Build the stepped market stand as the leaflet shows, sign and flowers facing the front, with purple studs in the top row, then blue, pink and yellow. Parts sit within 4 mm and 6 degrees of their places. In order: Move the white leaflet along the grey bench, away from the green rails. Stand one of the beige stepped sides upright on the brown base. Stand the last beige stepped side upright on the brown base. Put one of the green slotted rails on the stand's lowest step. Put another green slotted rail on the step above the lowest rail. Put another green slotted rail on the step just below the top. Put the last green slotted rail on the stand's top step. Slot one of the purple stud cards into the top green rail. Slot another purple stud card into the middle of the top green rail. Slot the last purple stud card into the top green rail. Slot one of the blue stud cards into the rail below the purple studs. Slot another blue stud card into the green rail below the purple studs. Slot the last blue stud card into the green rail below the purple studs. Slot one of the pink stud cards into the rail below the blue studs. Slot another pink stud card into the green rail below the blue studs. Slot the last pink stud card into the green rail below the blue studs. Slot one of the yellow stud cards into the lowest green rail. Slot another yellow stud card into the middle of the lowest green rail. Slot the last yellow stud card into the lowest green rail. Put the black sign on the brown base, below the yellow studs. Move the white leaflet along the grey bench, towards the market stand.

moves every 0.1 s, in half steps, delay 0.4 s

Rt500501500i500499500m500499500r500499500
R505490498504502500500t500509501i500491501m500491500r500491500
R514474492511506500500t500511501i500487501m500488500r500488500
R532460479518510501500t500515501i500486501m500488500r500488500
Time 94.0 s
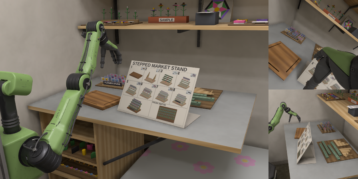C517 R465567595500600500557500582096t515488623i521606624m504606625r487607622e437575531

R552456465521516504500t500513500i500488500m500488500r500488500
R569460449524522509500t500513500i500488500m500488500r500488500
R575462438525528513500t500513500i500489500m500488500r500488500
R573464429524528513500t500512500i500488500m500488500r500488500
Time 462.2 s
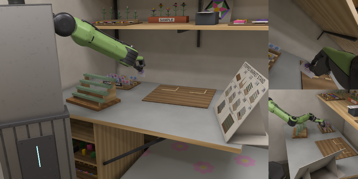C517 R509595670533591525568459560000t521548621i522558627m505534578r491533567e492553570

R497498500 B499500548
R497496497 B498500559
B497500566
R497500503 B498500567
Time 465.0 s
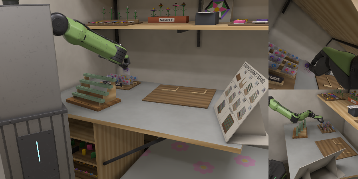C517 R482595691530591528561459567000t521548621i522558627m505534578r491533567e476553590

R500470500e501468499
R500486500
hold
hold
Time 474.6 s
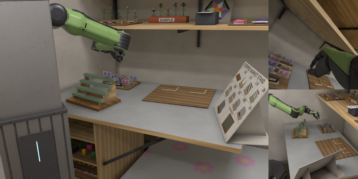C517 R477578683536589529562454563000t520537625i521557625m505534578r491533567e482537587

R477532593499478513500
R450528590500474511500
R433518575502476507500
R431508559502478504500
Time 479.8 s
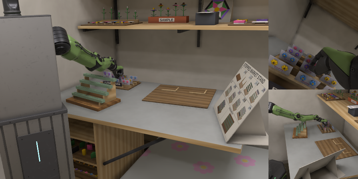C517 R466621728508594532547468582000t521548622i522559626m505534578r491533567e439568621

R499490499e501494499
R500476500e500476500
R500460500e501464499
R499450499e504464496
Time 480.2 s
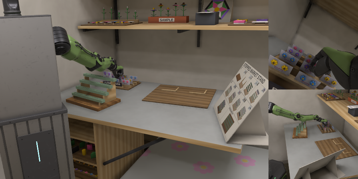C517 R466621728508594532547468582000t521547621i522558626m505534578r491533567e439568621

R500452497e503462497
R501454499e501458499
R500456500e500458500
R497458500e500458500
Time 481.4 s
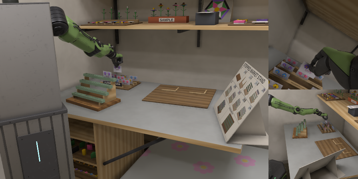C517 R465599728508594532547468582000t521547621i522558626m505534578r491533567e439547621

R483478495502506504500
R465492479498512511500
R448510459496518519500
R441518437497522521500
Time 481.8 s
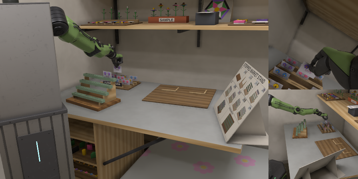C517 R465600728508594532547468582000t521547621i522558626m505534578r491533567e439547621

R446512420495526520500
R463498416493526513500
R476484423495522506500
R485480440496516502500
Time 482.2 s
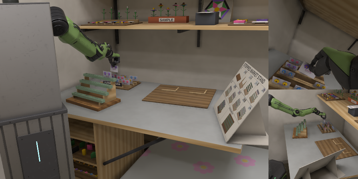C517 R458598724503595531557473578000t521547621i522558626m505534578r491533567e442555615

R490482458497510500500
R494488480
hold
hold
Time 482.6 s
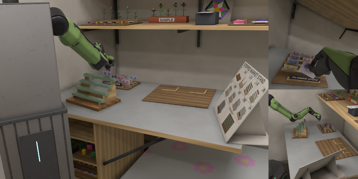C517 R450598706499596528572481566000t521547621i522558626m505534578r491533567e450564603

hold
R500500500
R500508500e499508501
R500520500e499520501
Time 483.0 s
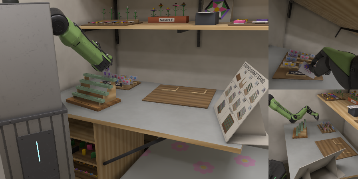C517 R448595700500596528575482563000t521547621i522558626m505534578r491533567e452564600

R500526500e499526501
R500518500e499520501
Re499510501
hold
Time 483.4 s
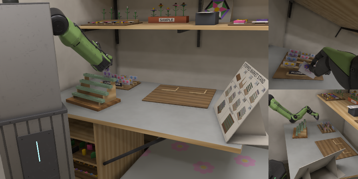C517 R448596700500596527575482563000t521547621i522558626m505534578r491533567e452565601

hold
hold
R500502500
R495502490501502501500
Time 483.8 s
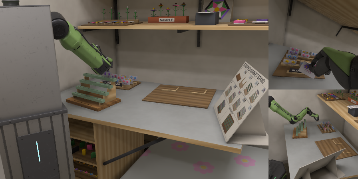C517 R448600701500596527575482563000t521547621i522558626m505534578r491533567e452569601

R486502474503502503500
R483496454506502500500
R482484437507500498500
R484472423505498494500
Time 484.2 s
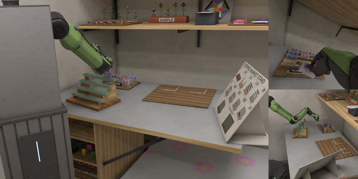C517 R449600701500596527575482563000t521547621i522558626m505534578r491533567e452569601

R485460413502498489500
R485452407501496484500
R485452404498492482500
R487454406496490480500
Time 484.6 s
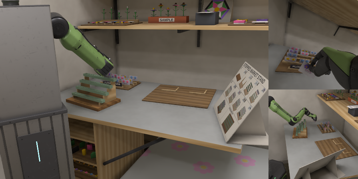C517 R445599691500595531576480562000t521547621i522558626m505534578r491533567e458570594

R488458404495490479500
R491466410492490479500
R493480425492490482500
R495494446494492489500
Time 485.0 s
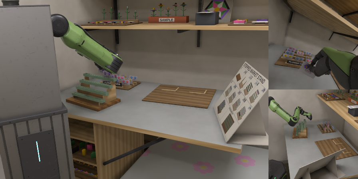C517 R443589671509594533571471564000t521547621i522558626m505534578r491533567e471563585

R497508470494494495500
R500512489
R498508496
hold
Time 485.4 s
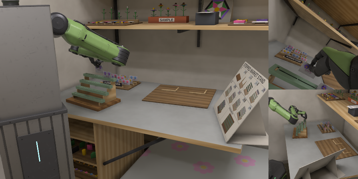C517 R442581652520593531561464571000t521547621i522558626m505534578r491533567e481553582

hold
hold
R501502501
R501506501500500500500
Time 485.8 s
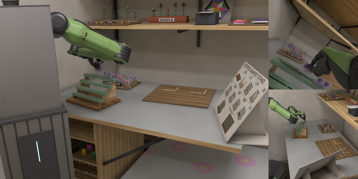C517 R441583648521593529558464573000t521547621i522558626m505534578r491533567e482551580

R501508501
R500508500
R499504499500500500500
R497504500499500501500
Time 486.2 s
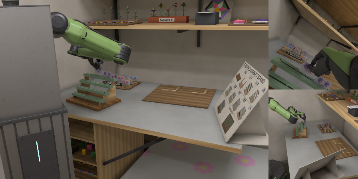C517 R442583648521593529558464573000t521547621i522558626m505534578r491533567e482552580

R496504502
R496502504
R500502500504500504500
R504506496510500507500
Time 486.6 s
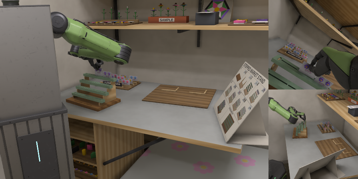C517 R442585648520594528558465574000t521547621i522558626m505534578r491533567e483551580

R508506497509500505500
R507504501507500504500
hold
R500500500
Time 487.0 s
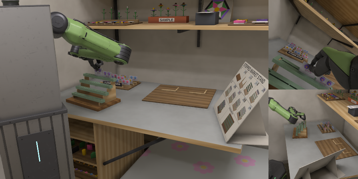C517 R441586649518594530559465573000t521547621i522558626m505534578r491533567e483552580

hold
hold
hold
hold
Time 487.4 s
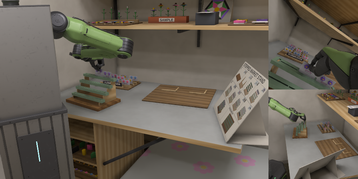C517 R443586649515593534559464572000t521547621i522558626m505534578r491533567e486544580

R500506500e500512500
R500512500e500518500
R500514500e500518500
hold
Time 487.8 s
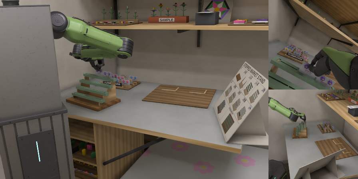C517 R443586649516593534559464572000t521547621i522558626m505534578r491533567e486544580

hold
hold
R500500500t501494503i499498500
Rt502487504
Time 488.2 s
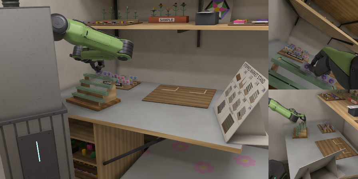C517 R443589649516593534560463572000t522547621i522558626m505534578r491533567e486547580

Rt503481505i499496499
Rt503481503i499495498
Rt500491501i500499500
Rt497504499i500502500
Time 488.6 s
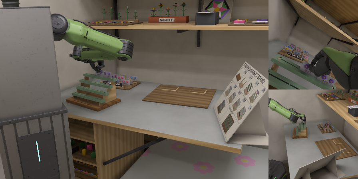C517 R443588649516593534559463572000t522545622i521558626m505534578r491533567e486547580

Rt496510499i501503501
Rt497509499
hold
hold
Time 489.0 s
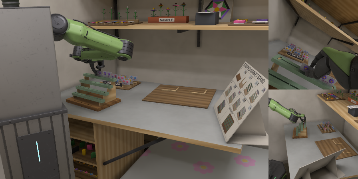C517 R443589649516593534559463572002t524527626i520555625m505534578r491533567e486547580

hold
R499492501501502499500
R499484501
R502484504503502497500
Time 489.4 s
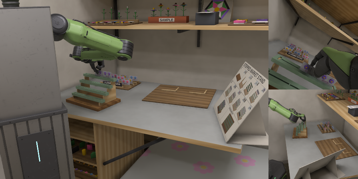C517 R443589649516593534559463572000t521537625i521557626m505534578r491533567e486547580

R504488507
R506494508503500497500
R506498505
R503500503
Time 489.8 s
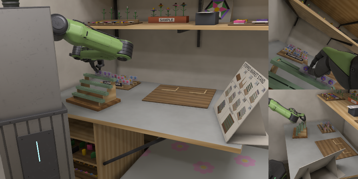C517 R442587649517592535560462571000t521537625i521557626m505534578r491533567e486547581

hold
R496502496499500501500
R494504492
R494504492499500501500
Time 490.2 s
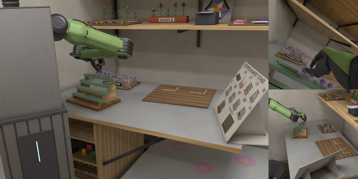C517 R444585650518591536559460570000t521537625i521557626m505534578r491533567e486545582

R496504493499500501500
R494502495
hold
R497500497500498500500
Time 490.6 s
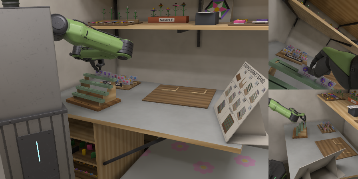C517 R443586650518592535560461570000t521537625i521557626m505534578r491533567e486546581

hold
R499494499
R499486499501502499500
R496478496503502497500
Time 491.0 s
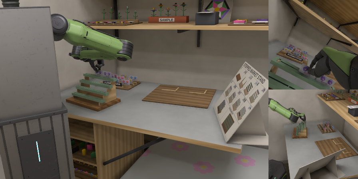C517 R442586649517592535560462571000t521537625i521557626m505534578r491533567e486547581

R494474497501502496500
R500474511503504494500
R512478531503504494500
R526492554503504491500
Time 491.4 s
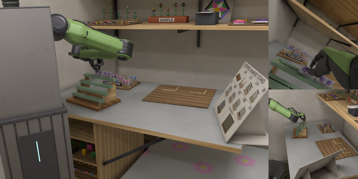C517 R442584648518592535560461570000t521537625i521557626m505534578r491533567e486547581

R538506574501504493500
R551518583500504494500
R563524588498504493500
R571526585497504494500
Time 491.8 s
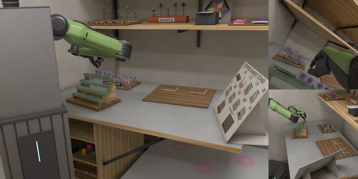C517 R443579653522590536560458568000t521537625i521557626m505534578r491533567e484548583

R576528579497506494500
R585528573497504494500
R592528566497504494500
R597530557497504494500
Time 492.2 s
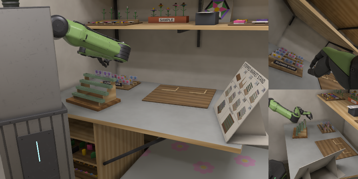C517 R456584671528590534560456567000t521537625i521557626m505534578r491533567e482550586

R599532549496504496500
R602532540496504496500
R604534532496504496500
R607536520493504496500
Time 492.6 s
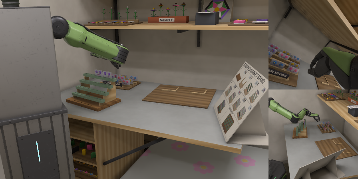C517 R474590686533590529561456566000t521537625i521557626m505534578r491533567e479553589

R605538510493504496500
R588534502494502497500
R565528495496502499500
R542518493496502499500
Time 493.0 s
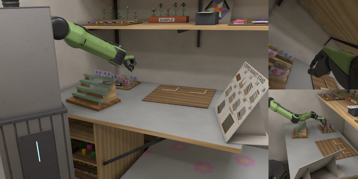C517 R496598695536590524562458566000t521537625i521557626m505534578r491533567e475555592

R527510492
R513504495
hold
R501498499
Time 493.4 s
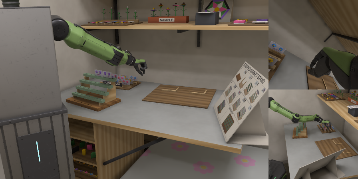C517 R513606695537591518563461567000t521537625i521557626m505534578r491533567e471556596

hold
B500500501
B501500510
B504500526
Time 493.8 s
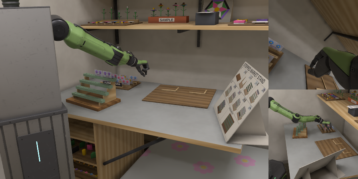C517 R516607694537591518563461567000t521537625i521557626m505534578r491533567e471556597

R494500503 B506500543
B507500555
R494498503 B508500562
B509500562
B508500556
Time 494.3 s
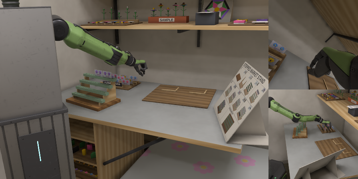C517 R510607699537591520560461569000t521537625i521557626m505534578r491533567e468556601

B506500544
R503500498 B504500529
hold
R506500499 B503500493
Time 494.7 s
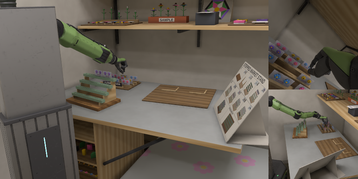C517 R472607722533591525547461579000t521537625i521557626m505534578r491533567e449556617

B507500477
R503502501 B512500462
B516499450
R502500499 B519499440
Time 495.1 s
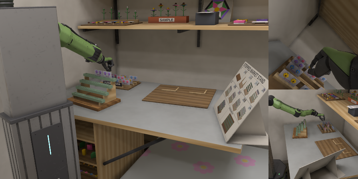C517 R451607731531591528539461583000t521537625i521557626m505534578r491533567e438556625

B522499433
R502500499 B524498429
B524498427
B523498430
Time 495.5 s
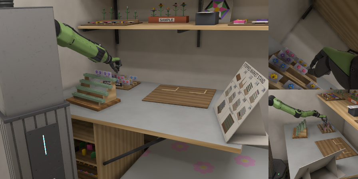C517 R470607726533591525548461579000t521537625i521557626m505534578r491533567e446556622

B522499435
B520499442
B516499451
B512499463
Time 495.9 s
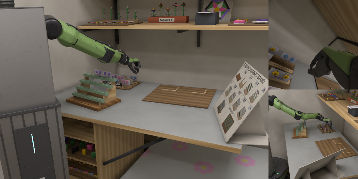C517 R506607710538591518563461567000t521537625i521557626m505534578r491533567e460556613

R498498499 B508500478
R497498501 B503500493
R496498502 B500500509
R497496501 B499500524
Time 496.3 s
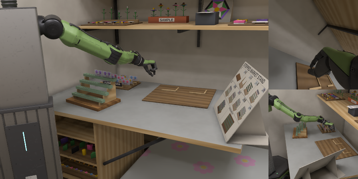C517 R532607691540591511574461554000t521537625i521557626m505534578r491533567e469556604

R496496502 B499500538
R496498502 B498500550
R496500502 B498500561
B498500568
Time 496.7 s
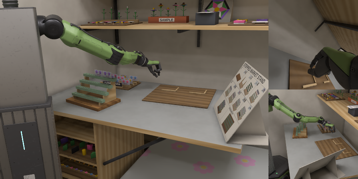C517 R536607688540591510576461552000t521537625i521557626m505534578r491533567e471556603

R497498500 B498500571
B498500571
B498500568
B498500562
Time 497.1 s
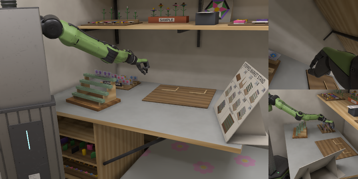C517 R513607710538591515568461563000t521537625i521557626m505534578r491533567e461556617

B498500553
R502500499 B499500541
B499500527
R503500501 B499500513
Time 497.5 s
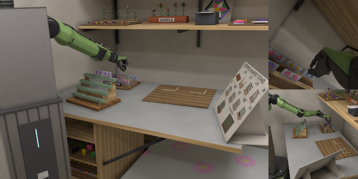C517 R473607737534591523553461576000t521537625i521557626m505534578r491533567e443556634

R506500499
hold
hold
hold
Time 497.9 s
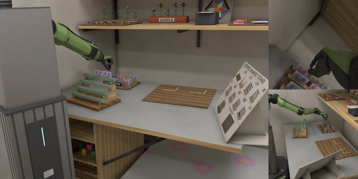C517 R447607748531591527542461582000t521537625i521557626m505534578r491533567e431556642

R501488502502502499500
R507482503
R513506502500500500500
R517538501498496504500
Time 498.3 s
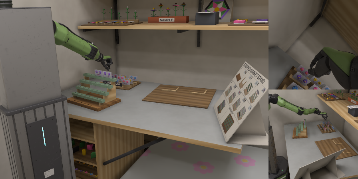C517 R447607748531591528542461582000t521537625i521557626m505534578r491533567e430556643

R516550500496496505500
R509542499496496505500
R503530498
R501516497499498503500
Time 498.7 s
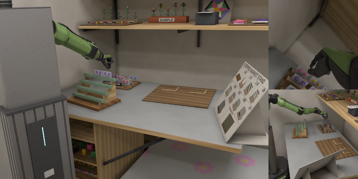C517 R449606749532591528542460581000t521537625i521557626m505534578r491533567e430556643

R499506498
R497502499
hold
hold
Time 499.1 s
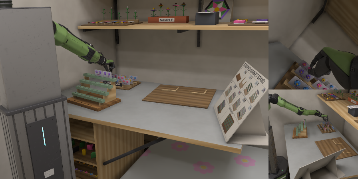C517 R451615749528592526541464584000t521537625i521557626m505534578r491533567e426558644

R501502497
R500506496
R499510498498500501500
R498514501497500502500
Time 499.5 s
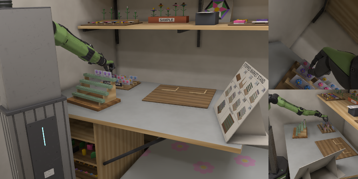C517 R451616749527593526541464584000t521537625i521557626m505534578r491533567e425558644

R498516501
R499514498499500503500
R499510498498500501500
R499506498
